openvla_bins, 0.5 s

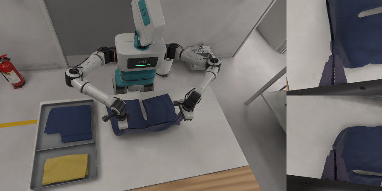R -110 209 1071, 4 59 81, -21 -78 59, 3. L 219 172 1141, -22 62 75, -21 -78 59, 3. Base. Camera 1194, 11 -55 -83

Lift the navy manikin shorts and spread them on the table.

128 147 136 132 128 130 0 128 147 136 133 127 129 0 128 128 128
